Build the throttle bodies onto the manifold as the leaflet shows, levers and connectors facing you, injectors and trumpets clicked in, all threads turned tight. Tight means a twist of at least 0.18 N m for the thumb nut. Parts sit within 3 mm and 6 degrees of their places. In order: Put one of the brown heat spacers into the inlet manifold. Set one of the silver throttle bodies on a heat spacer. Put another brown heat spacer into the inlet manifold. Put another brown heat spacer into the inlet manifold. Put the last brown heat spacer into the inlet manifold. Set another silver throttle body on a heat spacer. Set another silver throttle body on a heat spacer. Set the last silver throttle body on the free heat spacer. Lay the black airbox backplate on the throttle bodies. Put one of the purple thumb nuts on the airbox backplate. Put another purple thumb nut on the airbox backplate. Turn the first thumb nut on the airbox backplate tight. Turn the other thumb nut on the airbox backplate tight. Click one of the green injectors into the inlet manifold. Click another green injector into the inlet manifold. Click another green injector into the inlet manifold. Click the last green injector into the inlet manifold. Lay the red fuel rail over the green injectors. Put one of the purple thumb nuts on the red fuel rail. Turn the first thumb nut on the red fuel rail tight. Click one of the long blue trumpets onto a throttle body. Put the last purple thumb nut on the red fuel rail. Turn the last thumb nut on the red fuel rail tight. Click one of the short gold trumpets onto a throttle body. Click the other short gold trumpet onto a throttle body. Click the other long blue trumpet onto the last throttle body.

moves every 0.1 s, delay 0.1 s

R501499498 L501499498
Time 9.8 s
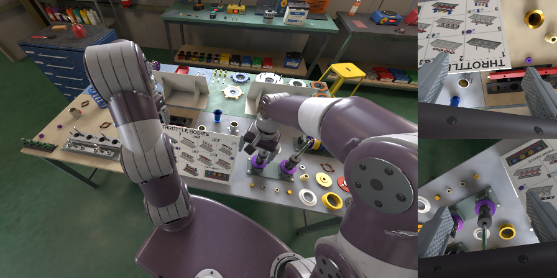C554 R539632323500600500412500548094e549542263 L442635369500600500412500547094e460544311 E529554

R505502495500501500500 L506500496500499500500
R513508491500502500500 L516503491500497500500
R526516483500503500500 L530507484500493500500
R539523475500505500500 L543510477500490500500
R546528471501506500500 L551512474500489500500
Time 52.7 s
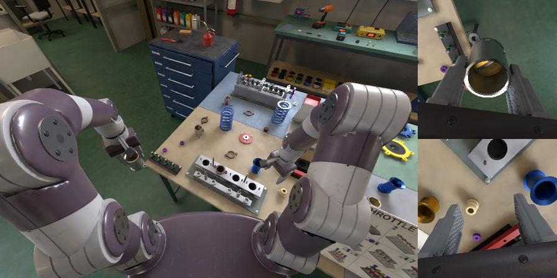C552 R568669326500600500455500590066e557550295 L427635325500600500416500445050e446540271 E500552

B521511528
B532517543
B542523555
B549527564
L498500502 B554530571
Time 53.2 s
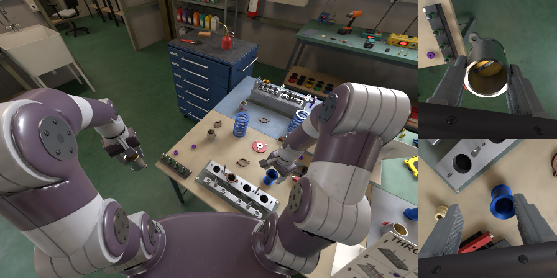C552 R567668327500600500455500590066e556550297 L427635326500600500416500445050e445540272 E500552

B556532575
B556533575
B553531572
B548528565
R500499497501500500500 B542524556
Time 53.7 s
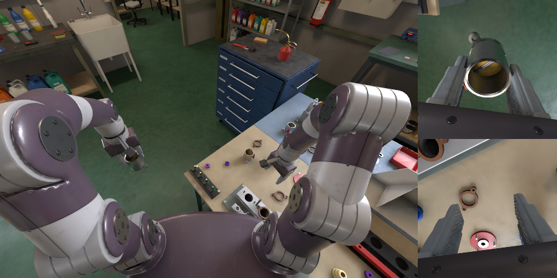C553 R568669325500600499455501590066e557550294 L427636325500600500416500445050e446540270 E500552

B533518544
B524512531
B512506516
R502499498
hold
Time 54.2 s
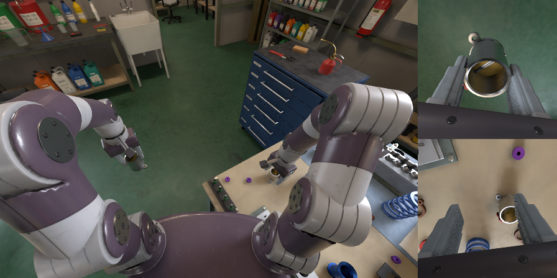C553 R568669325500600500455501590066e558550293 L428636324500600500416500445050e447540269 E500552

hold
hold
hold
hold
hold
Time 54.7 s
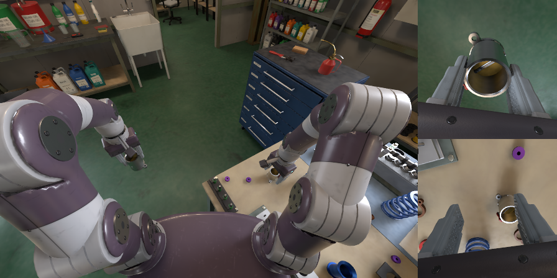C552 R568669326500600500455500590066e557550295 L427635325500600500416500445050e446540271 E500552

hold
R507503505500500500510
R514508514
R523515524500499500500
R531520532500498500500
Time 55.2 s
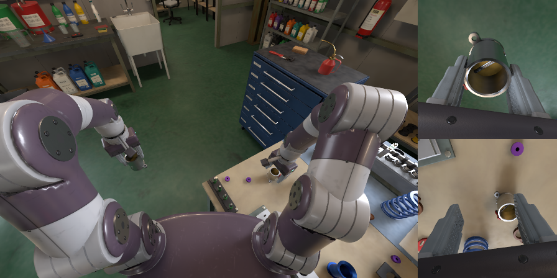C552 R572671330500600500455500589066e561554301 L427635326500600500416500445050e446540271 E500552

R536522537501498500500
R538523539
R538523538501498499500
R538523538
R538523538501498499500
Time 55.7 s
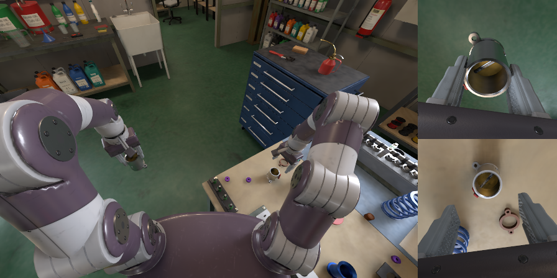C552 R588682348499600499453500588076e571568313 L427635325500600500416500445050e446540271 E500552

R537524538
R531525531502499499500
R522524522502499499500
R512515511501499499500
hold
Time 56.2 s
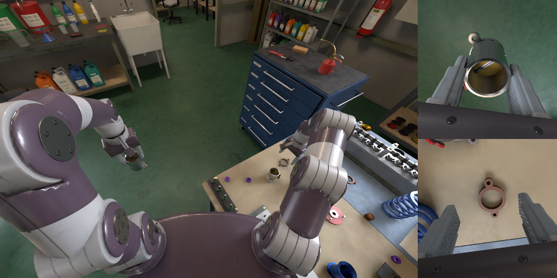C552 R605695365499600499451500587076e581589322 L427635325500600500416500445050e445540270 E500552

R500499500
hold
hold
R501503500
R502509501
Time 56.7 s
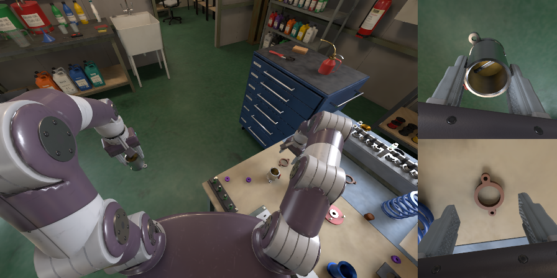C552 R606696366500600500450500587076e582591323 L427635325500600500416500445050e446540271 E500552

R504517502
R505524503501500500500
R505526503
R504525502
R502521501
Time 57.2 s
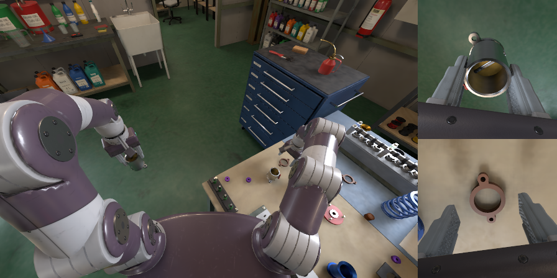C552 R609706367500600500450500587076e584600325 L427635325500600500416500445050e445540270 E500552

R500517500
R500509499
hold
hold
hold
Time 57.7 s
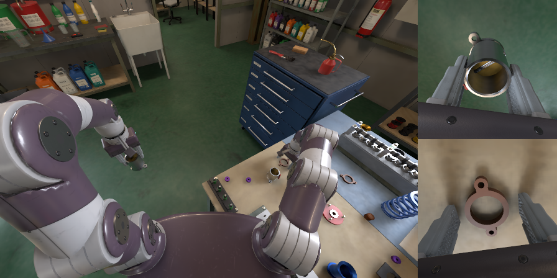C552 R609714368500600500450499587076e584607326 L427635325500600500416500445050e445540270 E500552

hold
hold
R499498500
hold
R499498500
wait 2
R499499499500500499460
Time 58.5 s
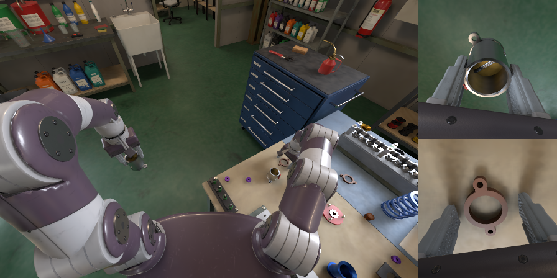C552 R609714368500600501450499587076e584607326 L427635325500600500416500445050e446540270 E500552

R499499499500500499460
R499499499500500500460
R500499499500500500490
R500499499500500500490
R500499499500500500490
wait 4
R499489499
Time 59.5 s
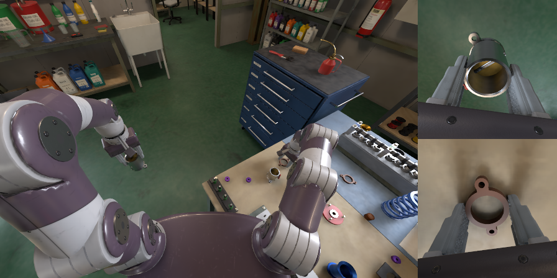C552 R609714368501600500450500587052e584607326 L427635325500600500416500445050e446540270 E500552

R499477499
R498460498
R495449495
R486450486500498501500
R477458477499496501500
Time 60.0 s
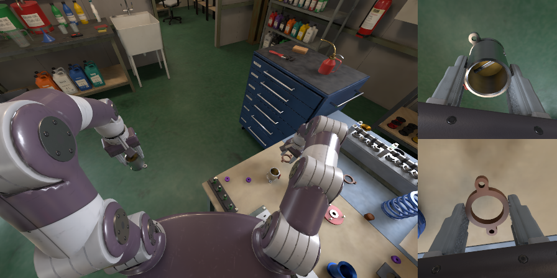C552 R608699367501600501450500587052e582594323 L427635325500600500416500445050e445540270 E500552

R469466468499495501500
R464472462499495500500
R460475458499495500500
R459475457498495501500
R459475457498494501500
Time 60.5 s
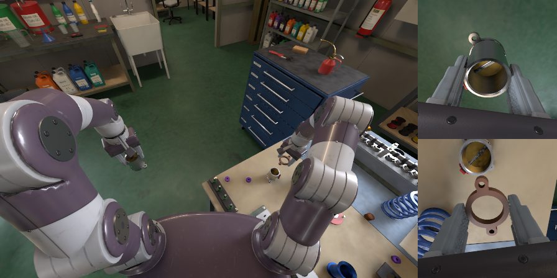C552 R592682351501600502443499582052e572570313 L427635325500600500416500445050e446540271 E500552

R459475457499494501500
R461476459499495501500
R465479463499495501500
R474484472
R483490481499498501500
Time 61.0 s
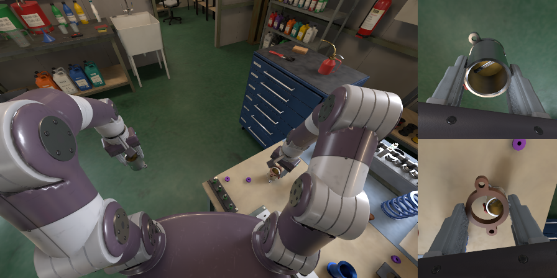C552 R572670331501600501435500576052e559553298 L427635326500600500416500445050e446540271 E500552

R492495491
R498498497499499501500
hold
hold
hold
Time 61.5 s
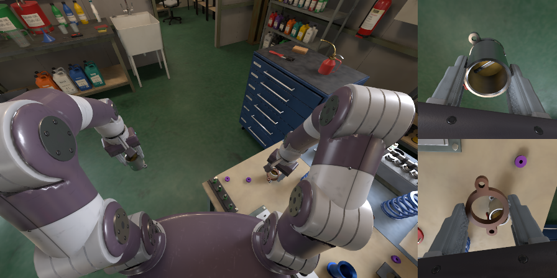C552 R568667326500600500434500575052e557550294 L427635325500600500416500445050e446540271 E500552

hold
B500501498
B500504490
B499508478
B498513466
B498517456
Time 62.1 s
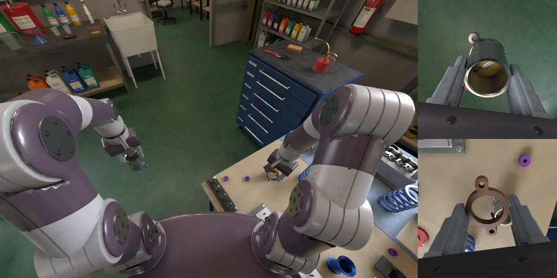C552 R568667326500600500434500575052e556550294 L427635325500600500416500445050e445540270 E500552

B498521447
B497524438
B497526431
B498528425
B498530421
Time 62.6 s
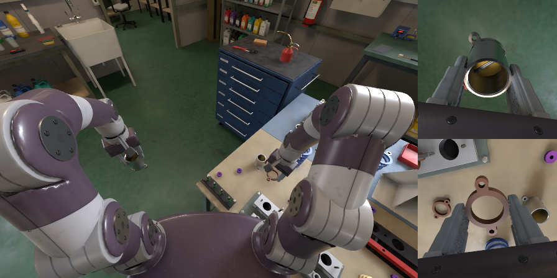C552 R568667326500600500434500575052e557550296 L427635326500600500416500445050e446540270 E500552

B497531419
B497531420
B498531421
B498529424
B497527430
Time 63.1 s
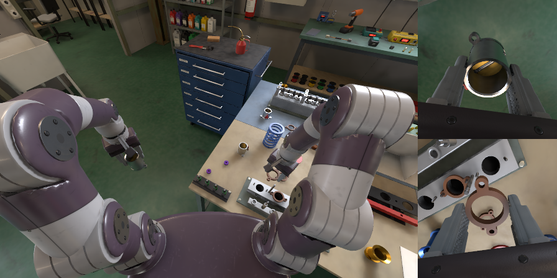C552 R568667326500600500434500575052e557550296 L427635326500600500416500445050e447540270 E500552

B497525436
B498521445
B499518454
B499514464
B499509475
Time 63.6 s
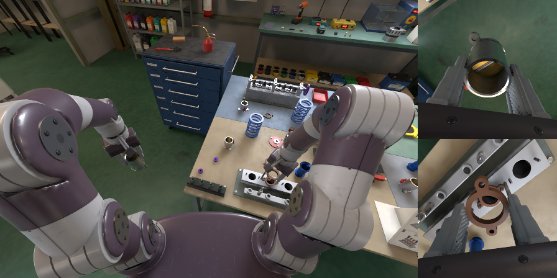C552 R568667326500600500434500575052e557550294 L427635326500600500416500445050e446540271 E500552

B499504487
hold
hold
hold
hold
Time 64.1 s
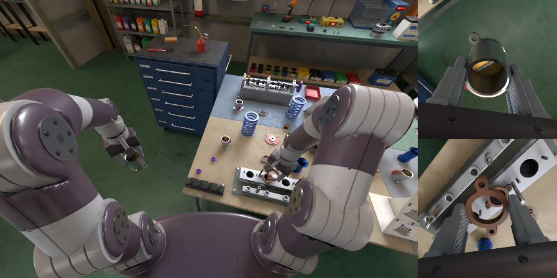C552 R568667326500600500434500575052e557550294 L427635326500600500416500445050e445540271 E500552

R500499499500499500500
R503499500500492500500
R507499501500483500500
R513498502500470500500
R517498503500459500500
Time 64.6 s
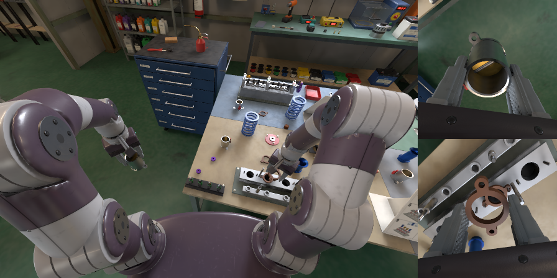C552 R570667327500600500422500562052e558550294 L427635326500600500416500445050e446540271 E500552

R519498504501454500500
R520498504501453500500
R520498504500453499500
R520498504500452499500
R519498504500452500500
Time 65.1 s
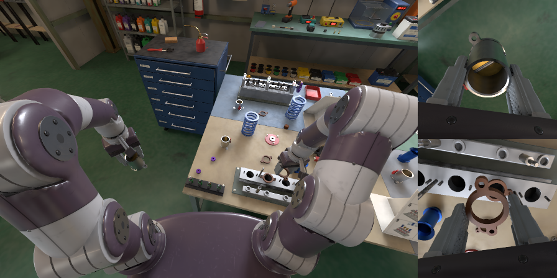C552 R580666329500600500401500483052e562551295 L427635326500600500416500445050e446540271 E500552

R519497504501453500500
R519498504501454499500
R519499503501455499500
R517504503500459500500
R513512503500466500500
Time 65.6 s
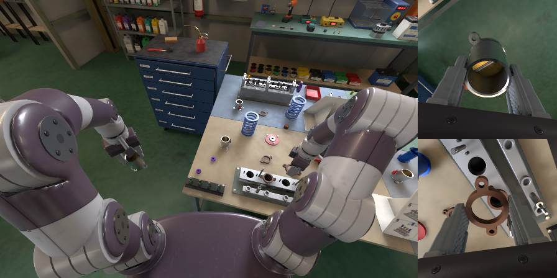C552 R590666332500600500447500415052e568553296 L427635326500600500416500445050e446540271 E500552

R509526501500477499500
R505537500501488499500
R501543499501495500500
R499543499
R499534499
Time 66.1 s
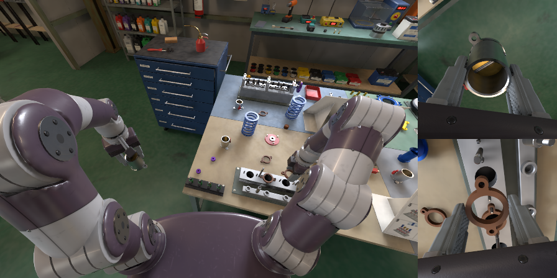C552 R594683332499600499475499403052e575564304 L427635325500600500416500445050e446540271 E500552

R499521498
R499509498
hold
hold
hold
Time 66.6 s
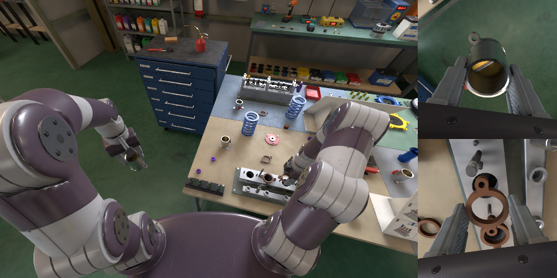C552 R594692332500600500475500403052e578571309 L427635325500600500416500445050e446540271 E500552

R505502499500500499500
R509505497501501499500
R508507497501501499500
R505506497
R502506498
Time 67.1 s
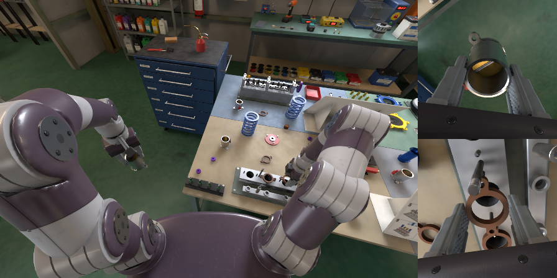C552 R596694332501600501474501403052e580573309 L427635325500600500416500445050e445540271 E500552

R500506499
R499508499
R499510499
R500512499
R500511499
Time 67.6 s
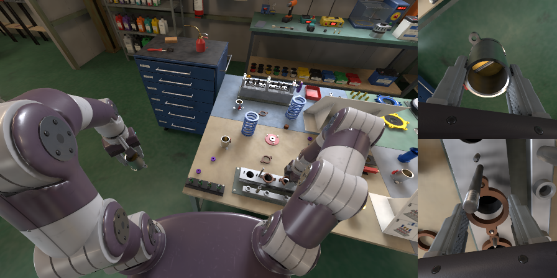C552 R597699332501600500474501403052e581577310 L427635325500600500416500445050e446540271 E500552

R500507499
hold
hold
hold
R500500499500500500514
hold
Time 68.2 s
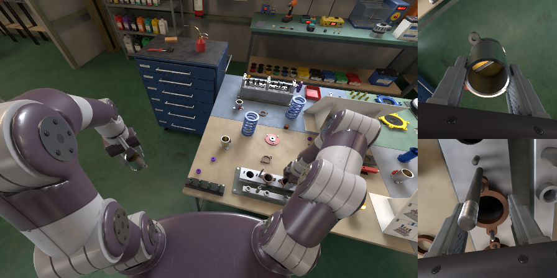C552 R597702332501600501474501403052e582579312 L427635325500600500416500445050e446540271 E500552

hold
hold
R499498499
hold
hold
hold
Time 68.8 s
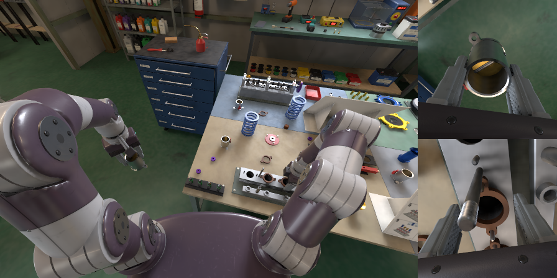C552 R597702332501600501474501403066e582579311 L427635325500600500416500445050e445540271 E500552

hold
hold
R500500499
hold
R500499499
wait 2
R500489499
R500477499
R500459499
